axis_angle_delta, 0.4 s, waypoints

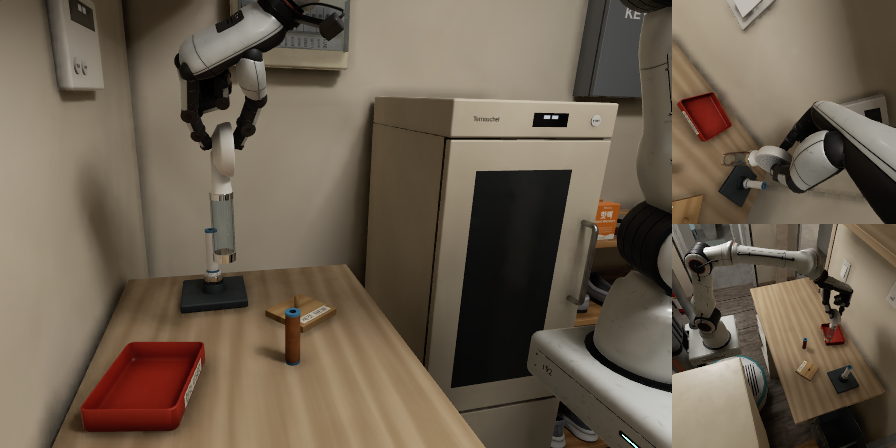R 668 -251 352, 4 -43 -90, 100 10 0, 12, tips 22 42 176, 22 87 178, 9 64 89, -15 60 79, -31 59 72. Base. Camera 653 449 419, -22 -93 -28, -97 23 3

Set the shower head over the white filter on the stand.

position: 2.5 -14.9 2.8; rotation: -0.20 -0.06 0.98 6.4; gripper: 0.0; thumb: 0.1 1.4 -0.3; index: 0.2 -1.5 -0.5; middle: 0.0 0.0 0.0; ring: 0.0 0.0 -0.1; little: 0.1 0.0 0.1
base: 0.0 0.0 0.0
